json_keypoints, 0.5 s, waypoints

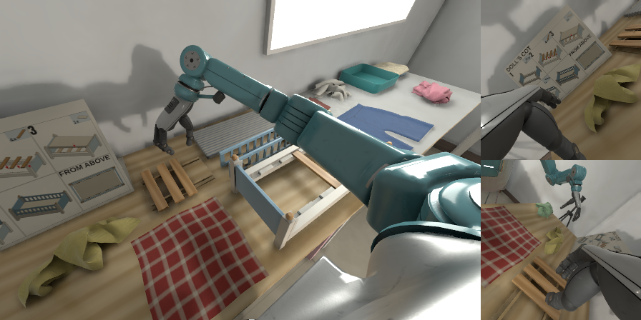R 592 -142 942, -1 0 -100, -1 100 0, 40, tips 15 19 124, 22 74 125, 5 74 125. L 472 311 920, 0 0 -100, -100 0 0, 96, tips 15 12 123, 21 -106 124, 4 -106 125. Base. Head -35 46. Camera 158 -47 1303, 57 -40 -72, -58 -81 0
{"right": {"points": [592.7, -141.4, 1062.5, 592.3, -171.4, 942.5, 591.5, -111.6, 942.5], "thumb": [15.3, 19.2, 124.2], "index": [21.7, 74.1, 125.3], "middle": [4.5, 74.0, 124.9]}, "left": {"points": [471.8, 311.4, 1040.1, 413.7, 311.4, 920.1, 529.7, 311.6, 920.0], "thumb": [15.1, 11.9, 123.1], "index": [21.2, -105.6, 124.3], "middle": [4.1, -106.2, 125.3]}, "base": [0.0, 0.0, 0.000], "head": [-0.619, 0.799]}

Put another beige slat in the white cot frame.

{"right": {"points": [615.5, -27.3, 983.3, 615.7, -57.3, 863.3, 614.9, 2.8, 863.4], "thumb": [15.4, 18.5, 124.3], "index": [21.6, 74.2, 125.2], "middle": [4.6, 73.7, 124.8]}, "left": {"points": [471.6, 311.4, 1040.4, 413.6, 311.4, 920.4, 529.6, 311.5, 920.3]}, "head": [-0.620, 0.800]}
